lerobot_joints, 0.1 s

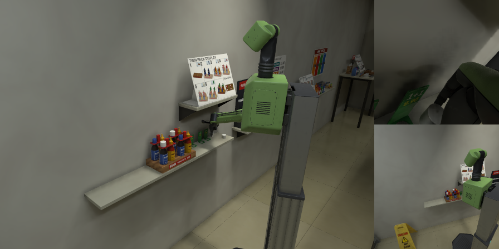R joints -1 49 62 -55 89, 372 -687 48, 8 -21 -98, 9 -97 21, 18, tips 15 22 124, 15 67 126, 6 44 65, -10 41 58. Torso joints 822. Base. Camera 81 1209 844, 23 -91 -36, -97 -25 2
{"j1.pos": -0.7, "j2.pos": 49.1, "j3.pos": 62.1, "j4.pos": -54.9, "j5.pos": 89.0, "grip.pos": 19, "thumb_x.pos": 15.0, "thumb_y.pos": 22.4, "thumb_z.pos": 124.3, "index_x.pos": 14.7, "index_y.pos": 67.2, "index_z.pos": 125.7, "middle_x.pos": 6.4, "middle_y.pos": 43.9, "middle_z.pos": 65.3, "ring_x.pos": -9.7, "ring_y.pos": 41.2, "ring_z.pos": 58.3, "t1.pos": 821.9, "forward.pos": 0.0, "left.pos": 0.0, "turn_left.pos": 0.0}

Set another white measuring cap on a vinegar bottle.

{"j1.pos": -8.1, "j2.pos": 50.5, "j3.pos": 76.1, "j4.pos": -60.9, "j5.pos": 93.2, "grip.pos": 3, "thumb_x.pos": 16.0, "thumb_y.pos": 32.4, "thumb_z.pos": 122.3, "index_x.pos": 16.8, "index_y.pos": 57.2, "index_z.pos": 122.7, "middle_x.pos": 6.4, "middle_y.pos": 44.9, "middle_z.pos": 64.3, "ring_x.pos": -9.7, "ring_y.pos": 42.2, "ring_z.pos": 57.9, "t1.pos": 822.0, "forward.pos": -0.2, "left.pos": 0.0, "turn_left.pos": 0.0}
